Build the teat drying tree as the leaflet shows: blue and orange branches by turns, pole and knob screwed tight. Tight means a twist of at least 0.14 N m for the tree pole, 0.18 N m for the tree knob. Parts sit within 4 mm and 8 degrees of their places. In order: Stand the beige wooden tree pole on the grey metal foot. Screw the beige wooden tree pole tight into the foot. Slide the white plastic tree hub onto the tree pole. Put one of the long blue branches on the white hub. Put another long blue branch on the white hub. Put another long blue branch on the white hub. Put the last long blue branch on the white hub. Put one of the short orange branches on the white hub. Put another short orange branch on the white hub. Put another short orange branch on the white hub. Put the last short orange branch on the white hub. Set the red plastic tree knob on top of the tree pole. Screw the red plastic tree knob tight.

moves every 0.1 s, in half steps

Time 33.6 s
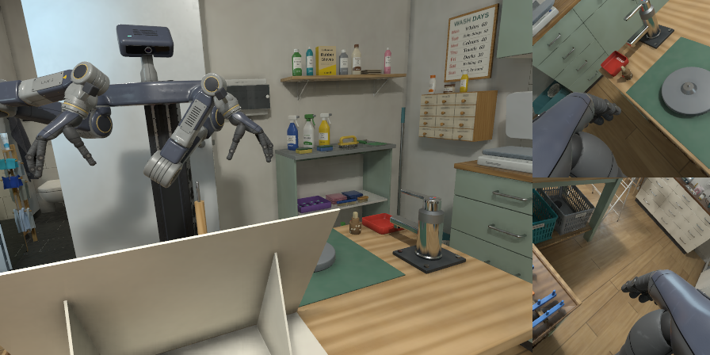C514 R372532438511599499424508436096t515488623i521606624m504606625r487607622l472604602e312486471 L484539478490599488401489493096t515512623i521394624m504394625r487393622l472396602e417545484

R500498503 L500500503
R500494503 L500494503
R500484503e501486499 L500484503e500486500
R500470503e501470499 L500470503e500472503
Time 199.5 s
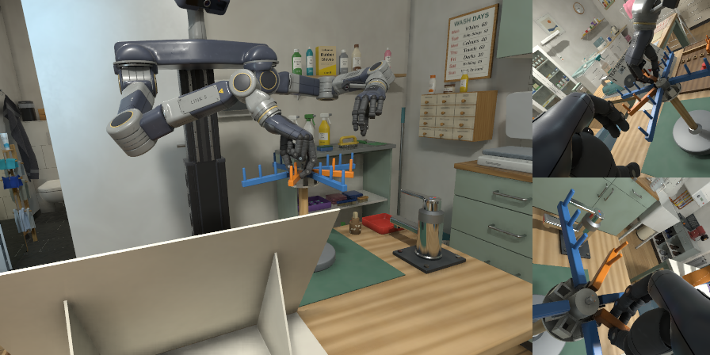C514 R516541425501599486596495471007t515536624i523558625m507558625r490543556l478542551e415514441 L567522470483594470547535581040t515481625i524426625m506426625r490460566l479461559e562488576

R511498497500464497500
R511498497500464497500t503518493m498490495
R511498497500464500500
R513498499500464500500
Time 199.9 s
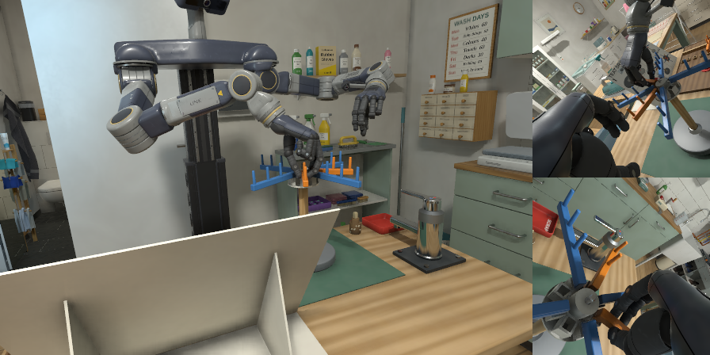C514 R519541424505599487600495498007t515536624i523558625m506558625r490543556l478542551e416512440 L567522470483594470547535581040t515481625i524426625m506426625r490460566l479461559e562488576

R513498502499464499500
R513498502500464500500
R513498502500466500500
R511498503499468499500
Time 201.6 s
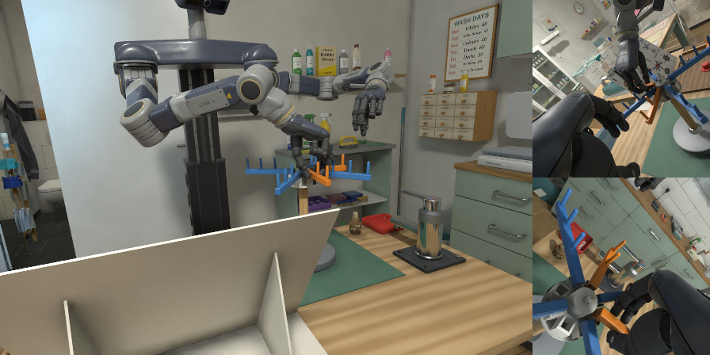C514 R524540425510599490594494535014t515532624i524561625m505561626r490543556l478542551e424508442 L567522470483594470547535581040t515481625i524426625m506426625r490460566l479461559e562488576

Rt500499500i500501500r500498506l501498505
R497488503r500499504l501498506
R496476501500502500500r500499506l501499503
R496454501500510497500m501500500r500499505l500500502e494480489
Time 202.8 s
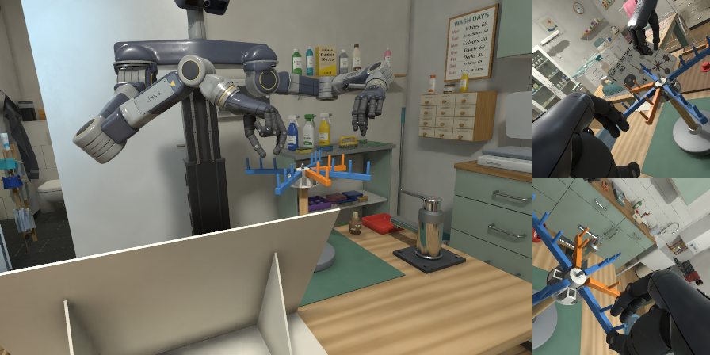C514 R497526422519596481597479491016t515531624i524562625m507562626r490540566l479539559e393518441 L567522470483594470547535581040t515481625i524426625m506426625r490460566l479461559e562489576

R397504494500534489500e419550546
R395510493500534492500
R397516489500534494500
R403528483503534497500
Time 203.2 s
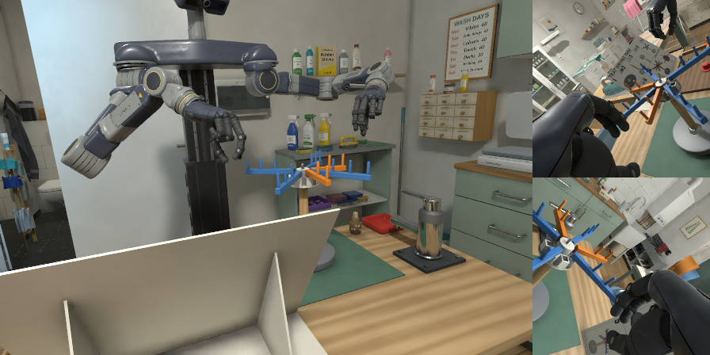C514 R475528420521595475590471466016t515531624i524562625m507562626r490540566l479539559e376530454 L567522470483594470547535581040t515481625i524426625m506426625r490460566l479461559e562489576

R407544479506532500500
R413556476507530504500
R420560475507530507500e477534565
R423562472508530509500e484528561
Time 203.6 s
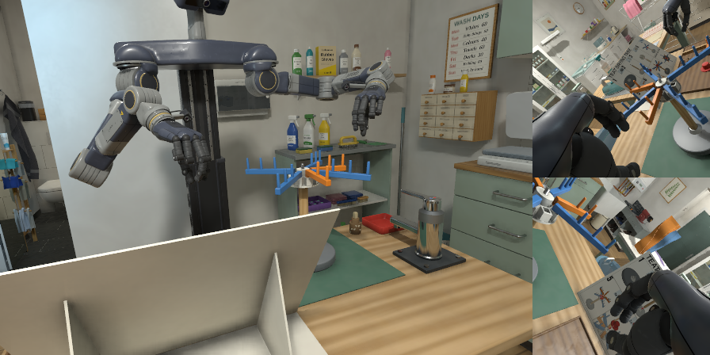C514 R456539415514596475579474445016t515531624i524562625m507562626r490540566l479539559e369540470 L567522470483594470547535581040t515481625i524426625m506426625r490460566l479461559e562489576

R423564472508530509500e491526559
R421564474507530507500e496526559
R421562474508530506500
R423562475510530507500
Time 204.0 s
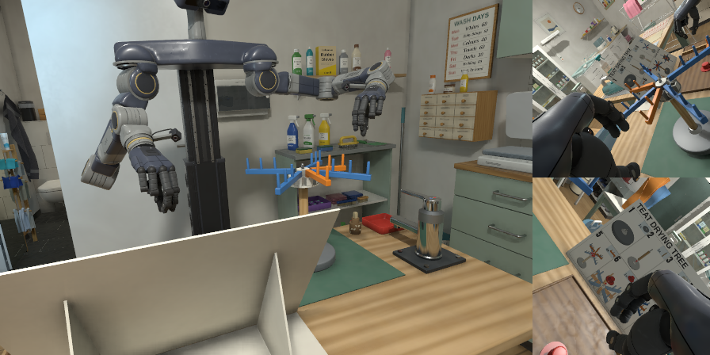C514 R438553409504598479565482426016t515531624i524562625m507562626r490540566l479539559e368546483 L567522470483594470547535581040t515481625i524426625m506426625r490460566l479461559e562489576

R423564472508532509500
R423564472507532507500
R424562474508530506500e505508528
R425562475508526506500
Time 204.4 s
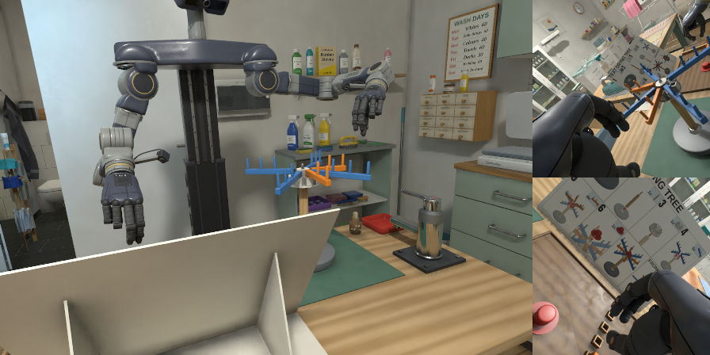C514 R422568403495599486547490412016t515531624i524562625m507562626r490540566l479539559e371549492 L567522470483594470547535581040t515481625i524426625m506426625r490460566l479461559e562488576

R430564477506524506500
R442564481504518504500
R459562487503510503500
R475548491
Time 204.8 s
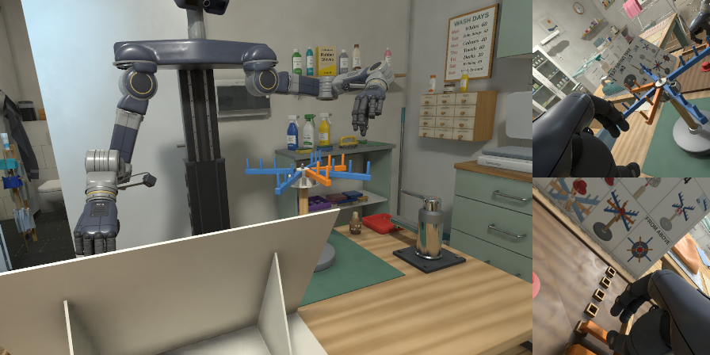C514 R409582398491599491535495406016t515531624i524562625m507562626r490540566l479539559e373550496 L567522470483594470547535581040t515481625i524426625m506426625r490460566l479461559e562488576

R486532497
R493514501
hold
hold
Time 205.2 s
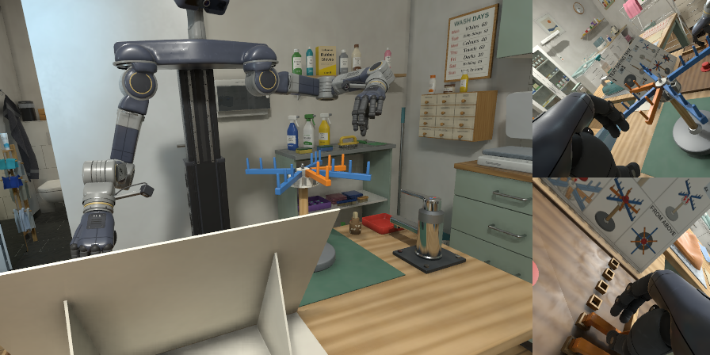C514 R407586398490599491535495406016t515531624i524562625m507562626r490540566l479539559e374551497 L567522470483594470547535581040t515481625i524426625m506426625r490460566l479461559e562488576

hold
R499508499
R499516499
R499520501e501502504
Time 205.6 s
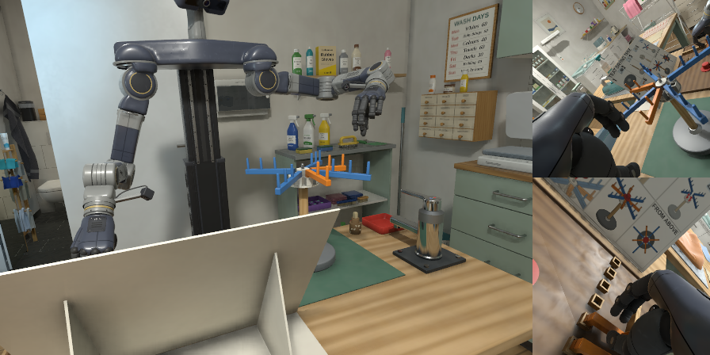C514 R408588397490599491535495406016t515531624i524562625m507562626r490540566l479539559e374551497 L567522470483594470547535581040t515481625i524426625m506426625r490460566l479461559e562488576

R499520501e500502506
R499516501e501502504
R499512501e501502504
R499506501e500500503
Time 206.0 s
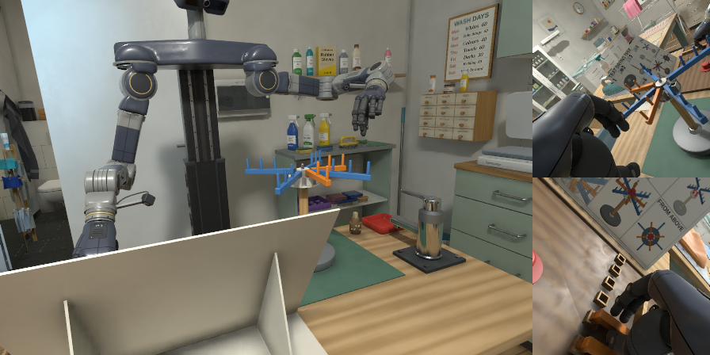C514 R408592397491599491535495406016t515531624i524562625m507562626r490540566l479539559e375551498 L567522470483594470547535581040t515481625i524426625m506426625r490460566l479461559e562489576

Re499500501
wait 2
Rt500504500i500497500m500495500
Rt500505500i500496500m500494500
Ri500496500m500494499
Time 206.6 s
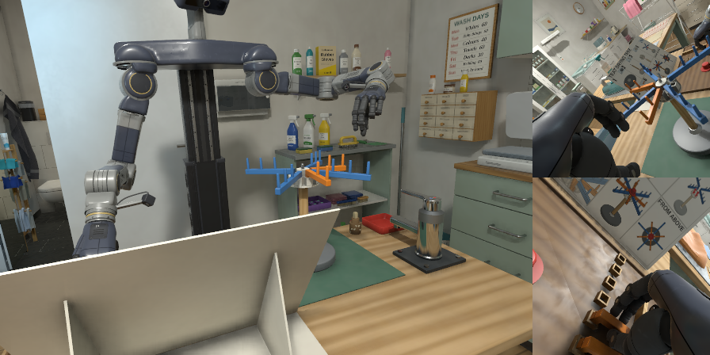C514 R408592397490599491535495406011t515534624i524560625m507559626r490540566l479539559e375551498 L567522470483594470547535581040t515481625i524426625m506426625r490460566l479461559e562489576

Rt500499500i500496500m500499499
Ri500496500
Rt500503499i499500500m499498499
Rt501512497i499498499m499495498r500500499l500500499
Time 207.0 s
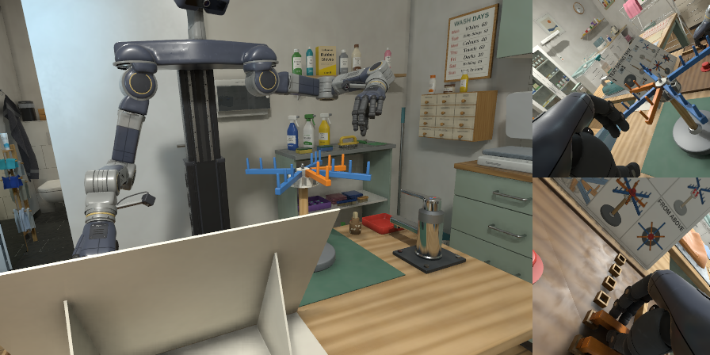C514 R408592397490599491535495406010t515532625i524557626m507558625r490540566l479539559e375551498 L567522470483594470547535581040t515481625i524426625m506426625r490460566l479461559e562489576

Rt502519494i499495498m499492497r500500497l500500497
Rt502522492i499491496m500490495l501500497
R499488501t502520492r500500497
R499474501t502519493m499489495r500500497l501501498
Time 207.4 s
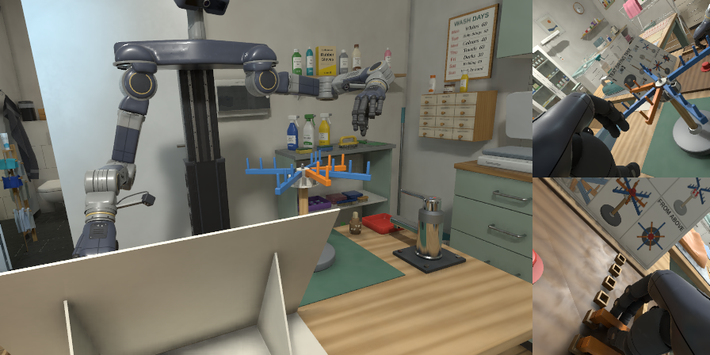C514 R408591398490599491535495406007t515536624i524557625m507557625r490540563l479539556e375551498 L567522470483594470547535581040t515481625i524426625m506426625r490460566l479461559e562489576

R499452501l501500498
R501434504499500499500r500500497l500500498
R517420509497500497500r500500497l500500498e483490480
R538416516496500493500e486490477
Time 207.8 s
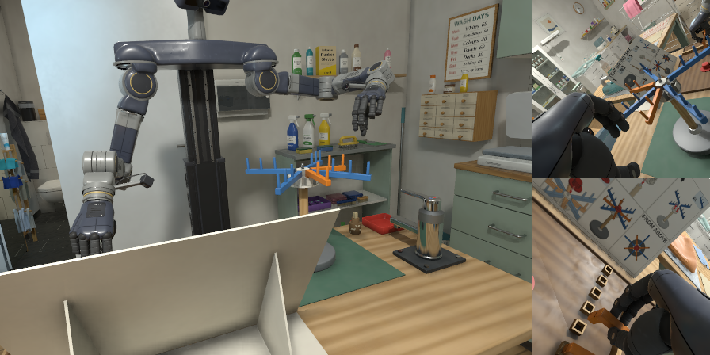C514 R409578398491599490535493406007t515535624i524557625m506557625r490540560l479540554e372550495 L567522470483594470547535581040t515481625i524426625m506426625r490460566l479461559e562488576

R556422523494500491500r500501498l500501498
R569430528494498489500
R576434529493498487500
R575436531493500487500t501519493r500501499l500501499
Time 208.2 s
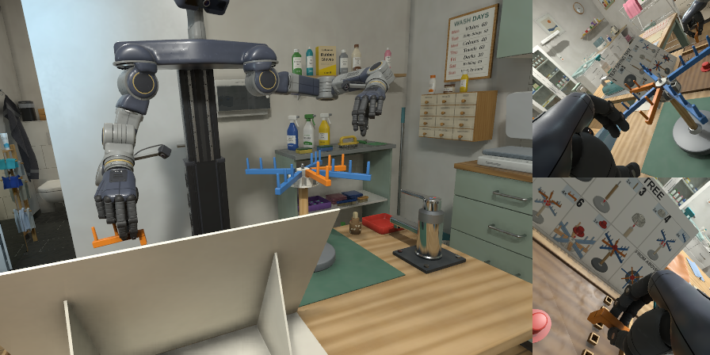C514 R424562403499599485535486407007t515535624i524557625m506557625r490541558l479541552e373549491 L567522470483594470547535581040t515481625i524426625m506426625r490460566l479461559e562488576

R575436531493500487500
R573434529493500487500e505490453
R573434529493498487500r499501499e508486445
R573436529492498489500e515482441
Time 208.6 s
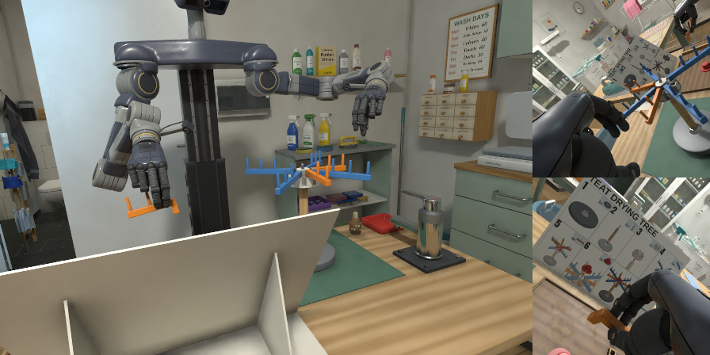C514 R441547410509598480533478408007t515535624i524557625m506557625r490542557l478541551e375548482 L567522470483594470547535581040t515481625i524426625m506426625r490460566l479461559e562488576

R575436531492500489500e522480434
R577438531493500487500e531474428
R582446532
R584454532
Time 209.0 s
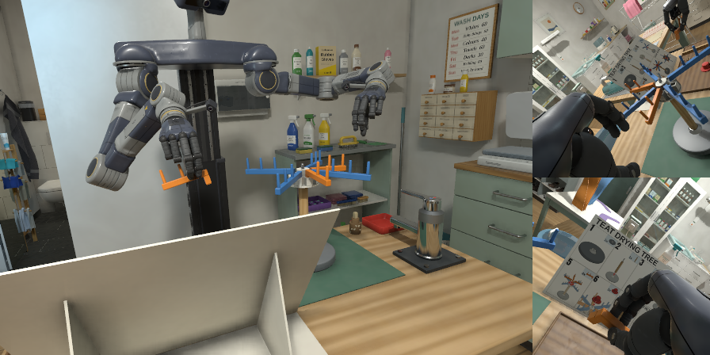C514 R459534416516596475532472409007t515535624i524557625m506557625r490542556l478541551e383542466 L567522470483594470547535581040t515481625i524426625m506426625r490460566l479461559e562488576

R592468534503500506500
R597480534507500510500
R599490535508502514500e607442443
R600496537511502517500e611440459
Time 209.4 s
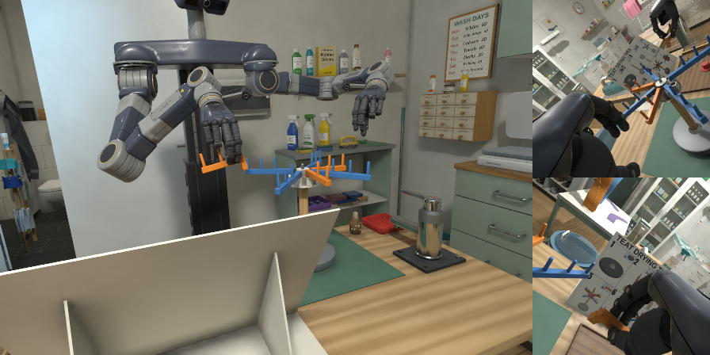C514 R480530423509597479532478408007t515535624i524557625m506557625r490542556l478541551e403531451 L567522470483594470547535581040t515481625i524426625m506426625r490460566l479461559e562488576

R600496537513502519500e616442479
R597498537511502517500e613444496
R589504534510500516500
R575512528508500514500
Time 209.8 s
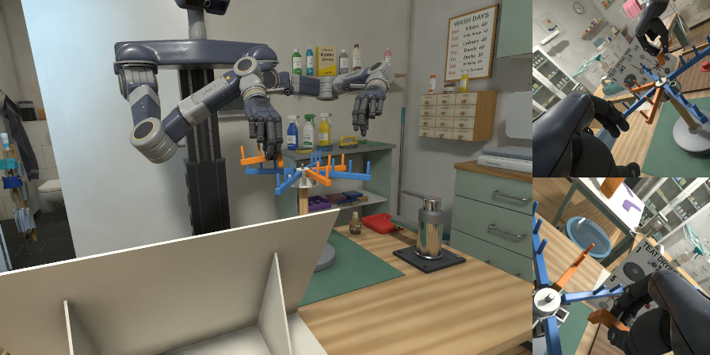C514 R502530431495599488533491406007t515535624i524557625m506557625r490542556l478541551e427519449 L567522470483594470547535581040t515481625i524426625m506426625r490460566l479461559e562488576

R545520518506500509500
R515524507
R499516501
hold
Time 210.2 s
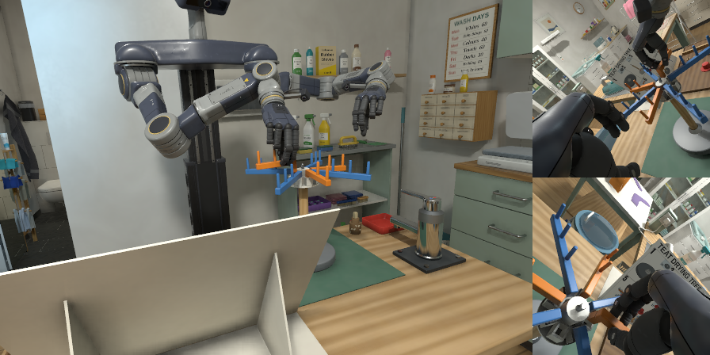C514 R508534433490599491533495406007t515535624i524557625m506557625r490542556l478541551e433518451 L567522470483594470547535581040t515481625i524426625m506426625r490460566l479461559e562488576

hold
hold
R499502501500496503500
R499506501500492506500
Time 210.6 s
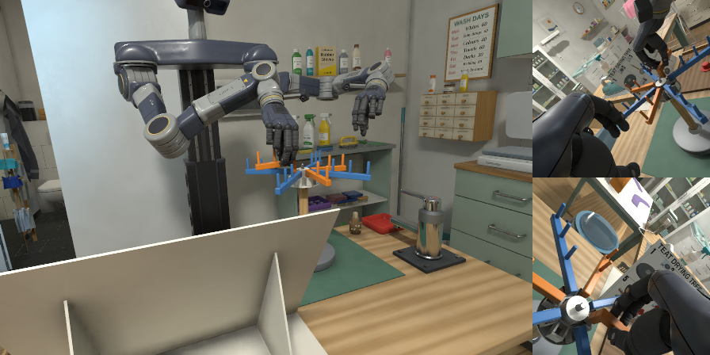C514 R508535433490599491535495406007t515535624i524557625m506557625r490542556l478541551e433518451 L567522470483594470547535581040t515481625i524426625m506426625r490460566l479461559e562488576

R497506500
R497504500t500519493r500501499
R496504501
R496504501
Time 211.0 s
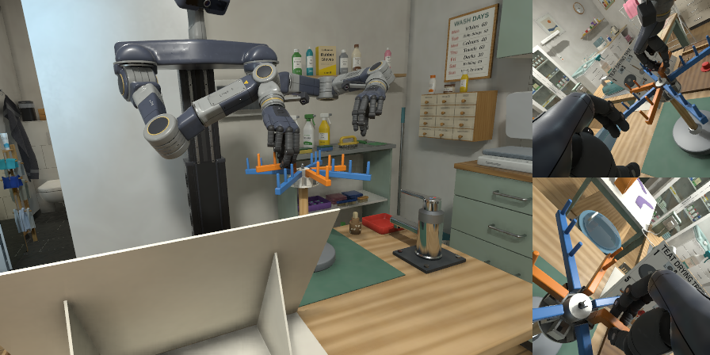C514 R508536433488599491537495407007t515535624i524557625m506557625r490543556l478541551e433518451 L567522470483594470547535581040t515481625i524426625m506426625r490460566l479461559e562488576

R496506501
R499506501
R499504501
hold
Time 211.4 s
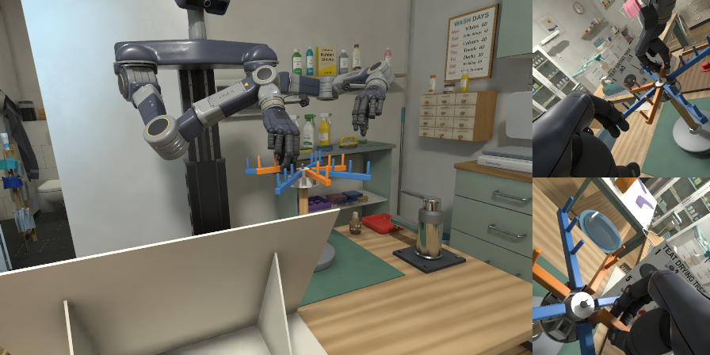C514 R508537433489599490537495407007t515535624i524557625m506557625r490543556l478541551e432519452 L567522470483594470547535581040t515481625i524426625m506426625r490460566l479461559e562488576

hold
hold
R494506503
R494512503503500500500
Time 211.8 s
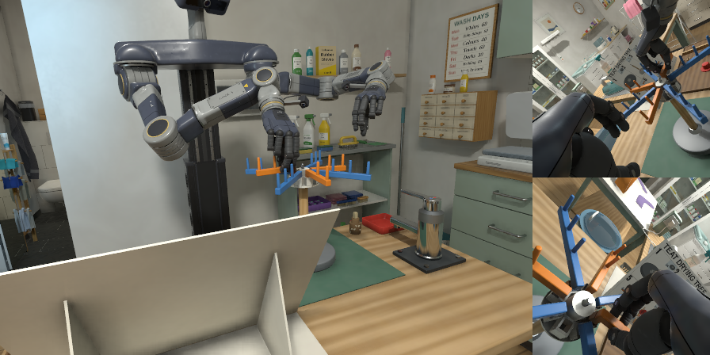C514 R508539433488599491537496407007t515535624i524557625m506557625r490543556l478541551e432519452 L567522470483594470547535581040t515481625i524426625m506426625r490460566l479461559e562488576

R496514499503492500500
R500512494500480500500m500488494
R502506490499470499500
R503502486500466500500
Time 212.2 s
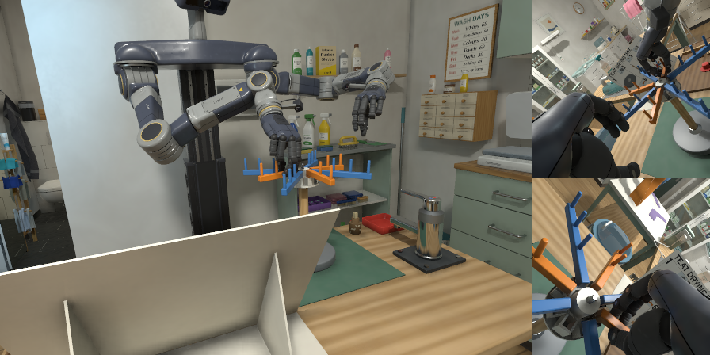C514 R509541431490599490552496414007t515535624i524557625m507557625r490543556l478541551e428521451 L567522470483594470547535581040t515481625i524426625m506426625r490460566l479461559e562488576

R504500487500464500500e475498486
R506498489500464500500e475496486
R507498490499464499500e478498488
R509498489500464497500
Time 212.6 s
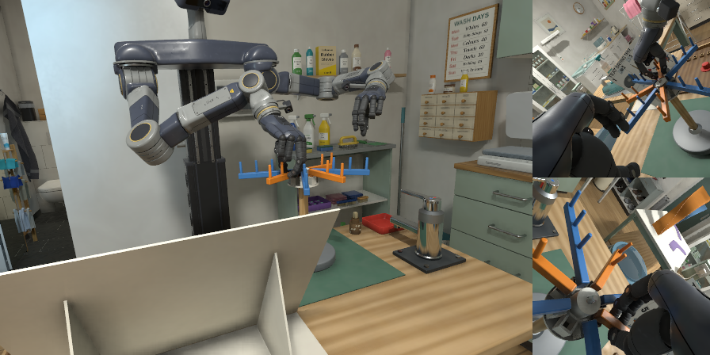C514 R511541428493599487573496432007t515535624i524557625m507557625r490543556l478541551e423521448 L567522470483594470547535581040t515481625i524426625m506426625r490460566l479461559e562488576

R507498490501464499500
R509498492500464500500
R509498492500466500500
R510498493500466500500
